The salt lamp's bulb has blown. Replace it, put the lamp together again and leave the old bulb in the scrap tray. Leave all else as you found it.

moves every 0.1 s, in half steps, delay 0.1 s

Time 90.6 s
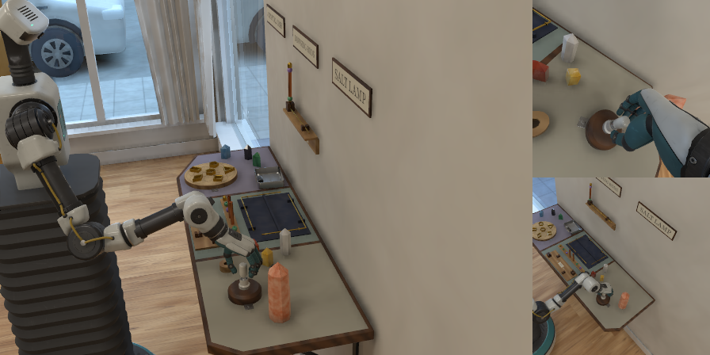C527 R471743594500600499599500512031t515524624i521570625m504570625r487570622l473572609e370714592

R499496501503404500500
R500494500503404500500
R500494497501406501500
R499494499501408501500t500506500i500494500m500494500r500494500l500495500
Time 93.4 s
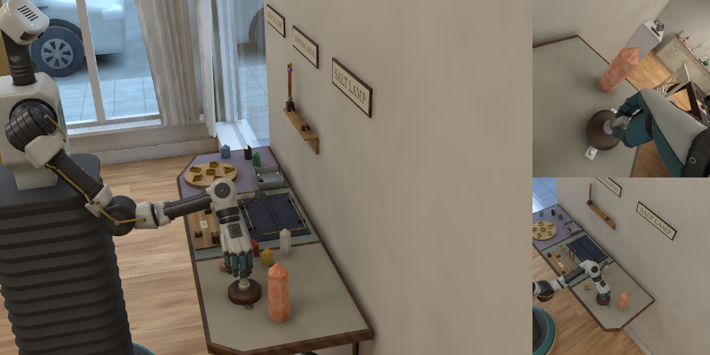C527 R473744594501600501523500403015t514532624i521561625m504562625r487557622l472558609e385711619

R499496501500590503500t504515495
R499496501500578503500t504517495i500490497m500494498
R499496501500560503500t502510497i500494498m500496499
R497496503500536500500t500501500i500499500m500499500
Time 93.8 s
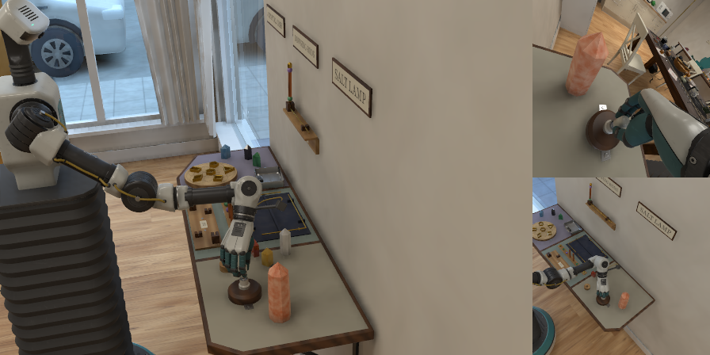C527 R473744593500600500463500407014t514533624i521561625m504562625r487557622l472558609e400695625

Rt500498500i499502500m500501500r500502500l500502500
R497496503501500501500t501496500i499504500m500503500r500504500l500504500
R497496503500486503500t501493500i500507500m500506500r500509500l500508500
R497496503500462503500t501493501i500507500m500507500r500510500l500509500
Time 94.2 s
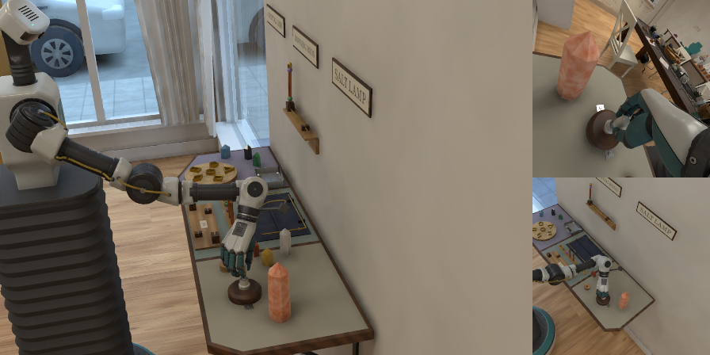C527 R473744593500600500455500411021t514530624i520565625m504565625r487560622l472561609e404689625

R496498504500438500500i500504500m500505500r500509500l500510500
R494496503500420500500t500498500i500501500m500501500
R493496504500408500500
R494496503500398500500
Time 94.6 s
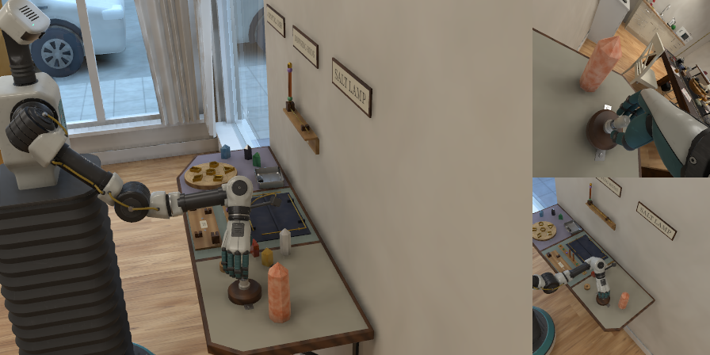C527 R473744594500600500501500400032t515524624i521570625m504570625r487570622l472572609e394703623

R494496503500392500500
R496494501500390500500
R497494503500388500500
R497496503501388499500
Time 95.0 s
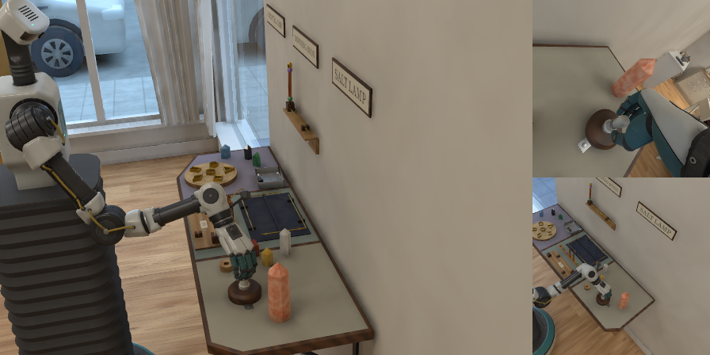C527 R472744594499600500572500431031t515524624i521570625m504570625r487570622l472572609e378715613

R496496501501388499500
R496496501501390499500
R497494500500392500500
R497494500501394501500
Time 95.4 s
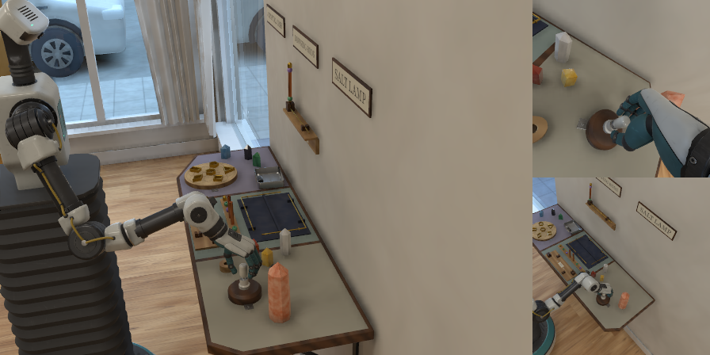C527 R471744594500600499600500505031t515524624i521570625m504570625r487570622l472572609e370715593

R497494500503400500500
R499496499503406500500
R500496497501406501500
R500494497501406501500t500503500i500496500m500496500r500496500l500496500
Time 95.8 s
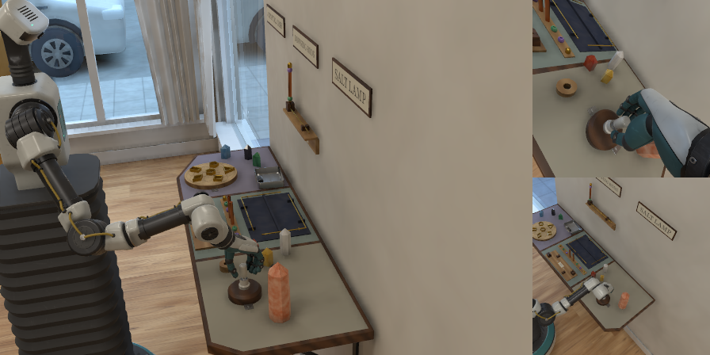C527 R471744594500600499572501570031t515524624i521570625m504570625r487570622l472572609e375705582

R500494500501414501500t500505500i500495500m500495500r500494500l500495500
R499494501500422500500i500495500m500495500l500495500
R497494503500444500500t500504500i500495500m500495500r500494500l500495500
R494494503500474500500t500503500i500495500m500495500l500495500
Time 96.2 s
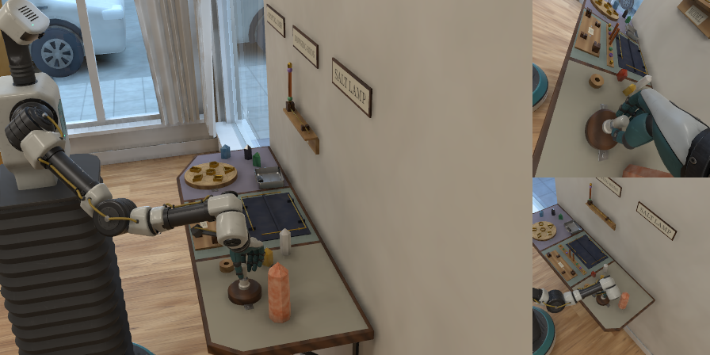C527 R472744593500600500519500598022t515528624i521565625m504565625r487565622l472567609e392694589

Rt500503500
Rt501508498i500495499m500498499r500495500l500494500
Rt502519493i500490496m500496497
Rt503522492i500488495m501494497
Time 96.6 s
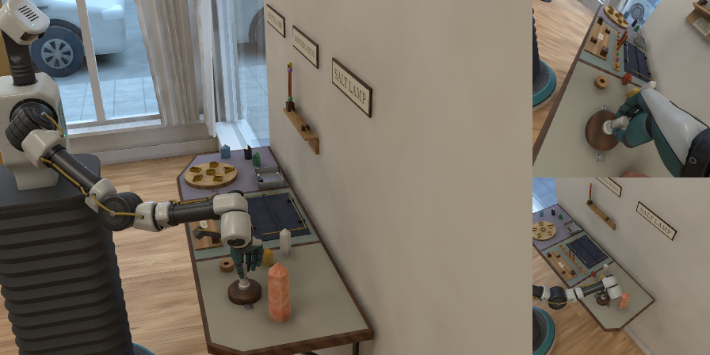C527 R471744593500600500514500599016t515531624i521562626m504562626r487559622l472561609e395692591

R499496501500510500500t503519493
R499496501500536500500t503519493i499487495m501492497r500498500l500499500
R497496503499562499500i499487496
R497496503499576499500t502519493
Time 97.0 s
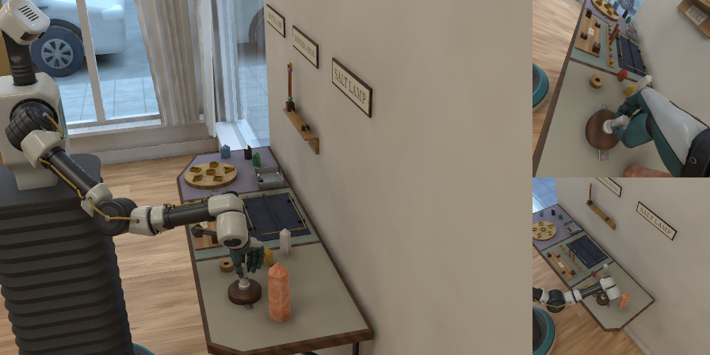C527 R472744593499600500531501595014t516533623i522561625m504561625r487556622l472559609e392694589

R497496503501586499500t502521492i499486495
R499496504501592499500t503525490i498484494m500491496
R499496504500594500500t503526489i498483493m500490496
R499496504500594500500
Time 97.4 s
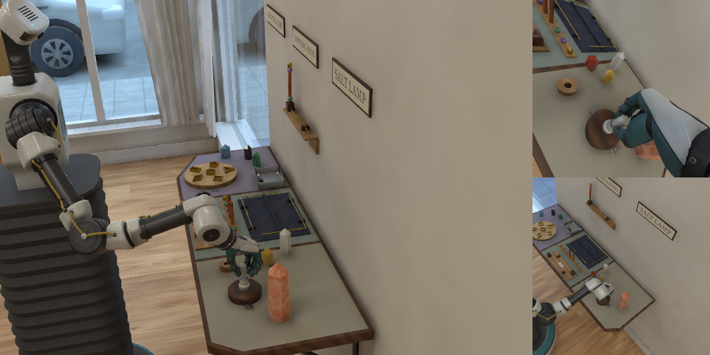C527 R471744593500600500581500559014t515533623i522561625m504561625r487556622l472558609e376705582

R500496503500596500500
R499496501500598500500
R499496501499600499500
R499496501497600500500
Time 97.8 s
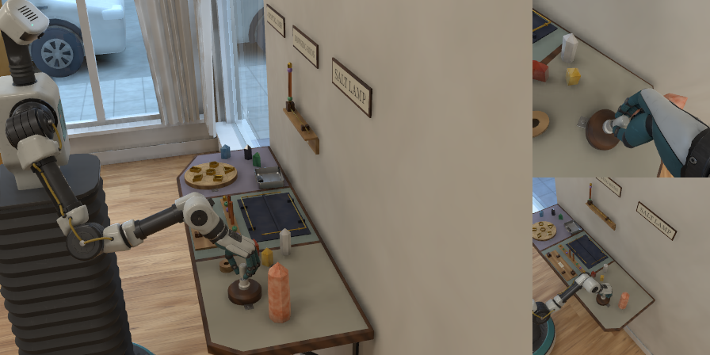C527 R472744594500600501600500492013t515533623i522561625m504561625r487556622l472558609e369714591

R500496500499598501500
R500496500499588501500
R497494500497556500500
Rt508526489i498484494m501489495
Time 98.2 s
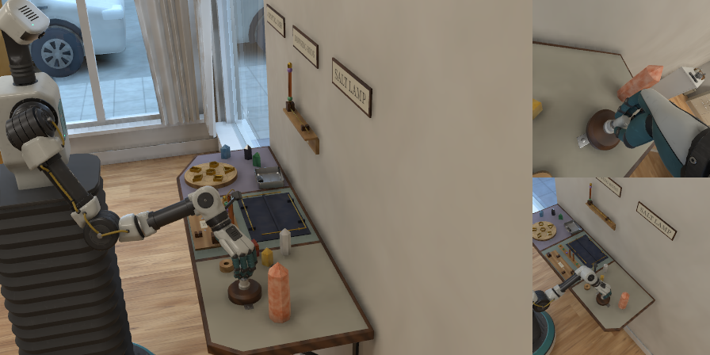C527 R472744594500600500575500433013t511534623i522560625m504563625r487556622l472558609e375716609

hold
R494494497500500500500
R496494499500510500500t510526490m500488495
R497496497501546501500
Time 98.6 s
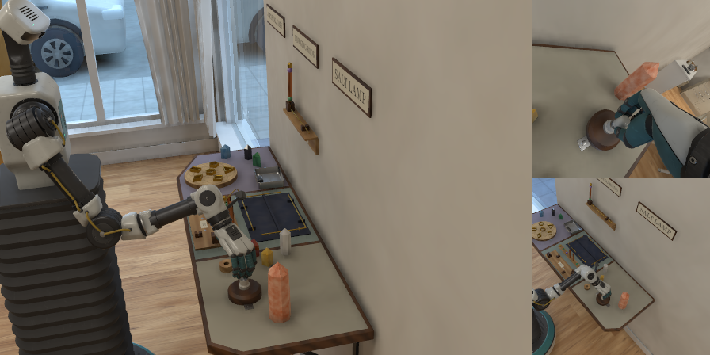C527 R472744594501600500571500430013t511533623i522560625m504563625r487556622l472558609e376716611

R497496497499574501500
R497494500499554501500t511526489
R494494500499522501500
Rt516526489i498486494
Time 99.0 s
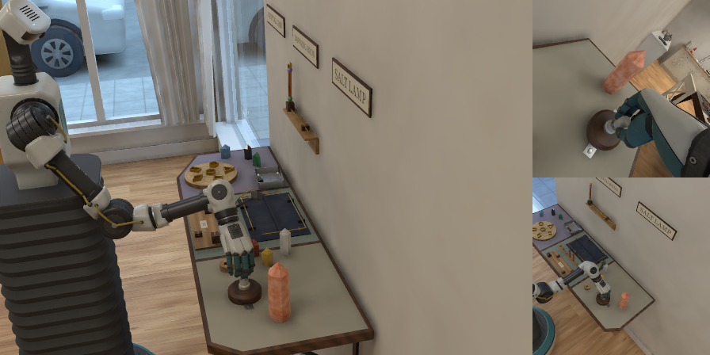C527 R473744594500600500542500409012t508534623i522558625m503563626r487556622l472558609e382713618

R491494497
Rt512519493i499490496m501491496
Rt497505498i500497499m500497499
R490492499t487492502i500502500m500501500r500501500l500501500
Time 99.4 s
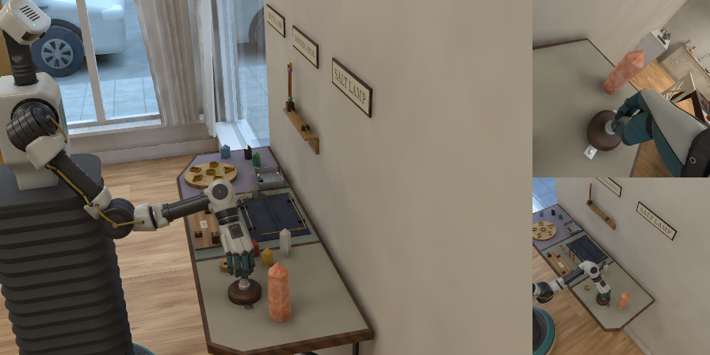C527 R473744594501600500541500409005t523541621i522557624m503563625r487556622l472558609e383713618

Rt487490502i500505500m500504500r500504500l500504500
R490492499t490489501i500507500m500505499r500507500l500507500
R493492499t495480500i500519500m501517499r500522500l499519500
R497490500t500470500i500533499m501524500r500529500l499529500
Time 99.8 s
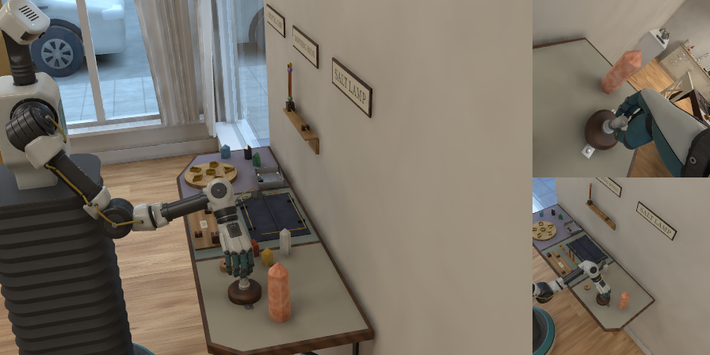C527 R472743594500600500541500409023t511528623i522565625m503568625r487561622l472564609e382712618

R500480503t503474501i499529500r500525500l500525499
R500466503500502497500t504485500i499515500m500514500r500515500l501516497
R497446503503512489500i499502500m500506500r500509499l502506498
R496430499504524479500
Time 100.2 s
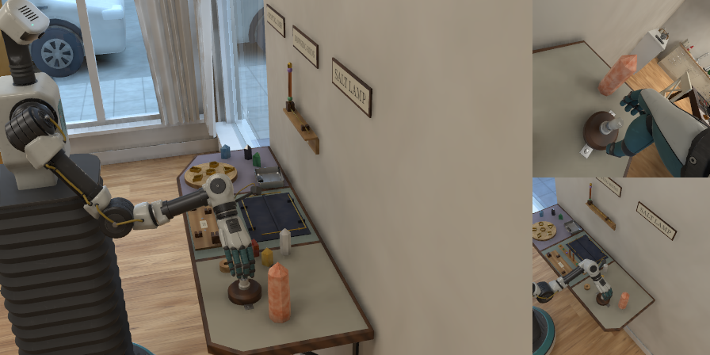C527 R472738594502600500539499408078t514500624i521595625m504592625r487590622l472593608e383712618

R500424483504532470500t501500500
R508428466504538465500
R518436447504542462500
R525444437505542463500
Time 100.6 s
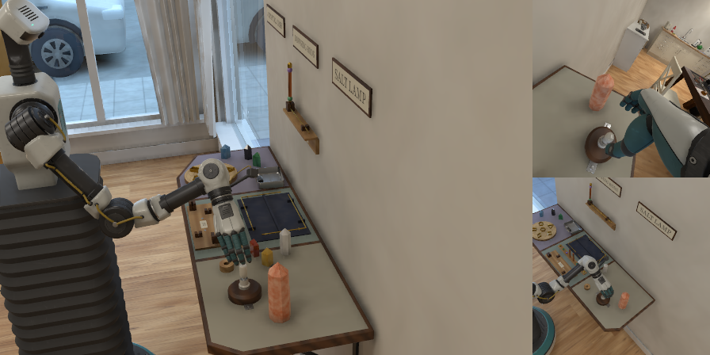C527 R474723589525597500515496401079t515500624i521594625m504593625r487594621l473594608e384711615

R527454437504536467500
R522460446502532472500
R514470463501522479500
R507478479500514486500
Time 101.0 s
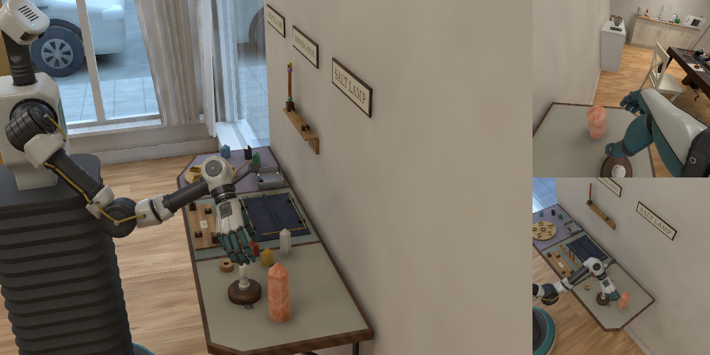C527 R481714576545589494488499401079t515500624i521594625m504593625r487594621l473594608e388706609

R503488491500508492500
R500492497
R499494499
hold
